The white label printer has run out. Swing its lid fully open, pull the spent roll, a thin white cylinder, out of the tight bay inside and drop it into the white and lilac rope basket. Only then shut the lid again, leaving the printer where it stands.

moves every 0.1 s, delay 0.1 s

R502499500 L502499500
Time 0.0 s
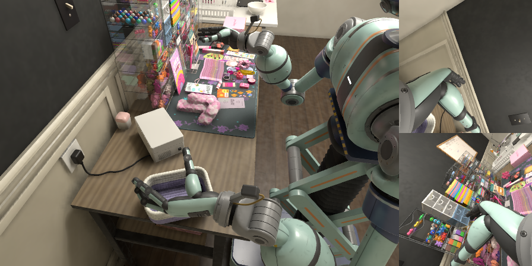C545 R499601472401504488489516598096t515488623i521606624m504606625r487607622e599662467 L478605327448487585584475548096t515512623i521394624m504394625r487393622e583664282

Rm500498500
Ri498500500m500481499r500489501
Ri496500500m500456485r500458494
Ri495500500m502445462r502437467
Rm502459456r503450448
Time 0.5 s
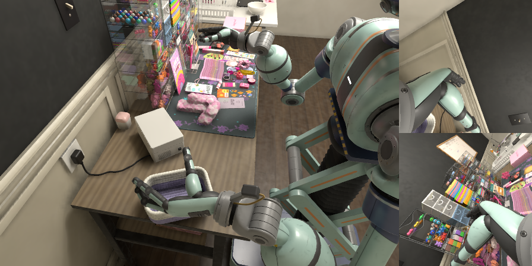C545 R500601472401504488489516598080t515488623i517606624m504561609r488562613e599662467 L478605327448487585584475548096t515512623i521394624m504394625r487393622e583664282

Ri498500500m502483469r502478458
Rr501496480
Rm500499494r500499493
Rm500500496r500500495
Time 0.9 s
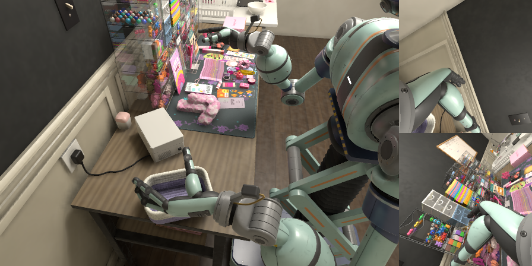C545 R500601472401504488489516598072t515488623i515605624m506544578r490539571e599662467 L478605327448487585584475548096t515512623i521394624m504394625r487393622e583664283

Rr500501496 Lt507496501i500497499m500499500
Lt537474501i501491496m500491499r500496499
Lt558443487i503475486m500478495r499487495
Lt550418467i505470479m500461483r497472485
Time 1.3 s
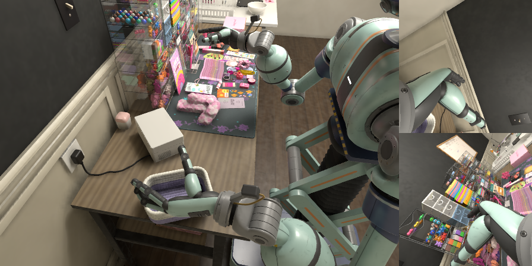C545 R500601472401504488489516598072t515488623i515605624m506544575r490540566e599662467 L478605327448487585584475548095t540498625i522389622m504388625r487391621e583664283

Lt509413453i505473478m500465479r496470480
Lt485439464i503484485r496479484
Lt480469481i501495494m501492492
Lt488490495i501497497m501499499r499498498
